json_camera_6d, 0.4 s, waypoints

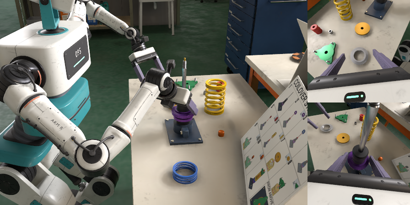R 109 21 1182, 38 35 86, 85 23 -47, 85. L 12 -92 1510, 44 90 -3, -72 33 -61, 112. Base. Camera 670, -2 -89 -46
{"right": {"position": [0.109, 0.021, 1.182], "rotation": [0.360, -0.909, 0.211, 0.853, 0.229, -0.468], "gripper": 0.085}, "left": {"position": [0.012, -0.092, 1.510], "rotation": [0.535, -0.289, -0.794, -0.722, 0.333, -0.607], "gripper": 0.112}, "base": [0.000, 0.000, 0.000]}

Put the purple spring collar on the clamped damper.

{"right": {"position": [0.109, 0.022, 1.182], "rotation": [0.499, -0.859, 0.113, 0.699, 0.321, -0.639], "gripper": 0.075}, "left": {"position": [0.012, -0.092, 1.510], "rotation": [0.535, -0.288, -0.794, -0.722, 0.333, -0.607], "gripper": 0.112}, "base": [0.000, 0.000, 0.000]}
